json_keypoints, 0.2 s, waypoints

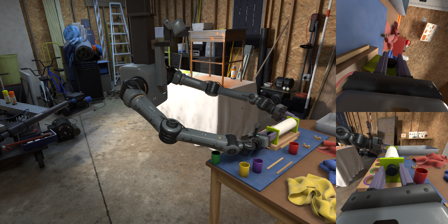R 750 -45 94, 48 88 0, 87 -47 17, 39. L 876 189 93, 85 -46 -26, 23 -13 97, 27. Base. Camera 714 -1171 613, -41 84 -35, 90 42 -4
{"right": {"points": [692.8, -150.4, 93.9, 724.2, -31.0, 88.6, 775.8, -58.9, 98.6]}, "left": {"points": [773.9, 243.9, 124.6, 881.2, 186.0, 116.1, 870.6, 192.0, 70.7]}, "base": [0.0, 0.0, 0.000]}

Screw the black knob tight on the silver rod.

{"right": {"points": [692.6, -150.6, 95.0, 726.2, -32.4, 81.4, 773.7, -58.0, 106.2]}, "left": {"points": [774.1, 243.9, 124.7, 878.4, 187.4, 103.7, 873.6, 190.1, 83.1]}, "base": [0.0, -0.1, 0.000]}
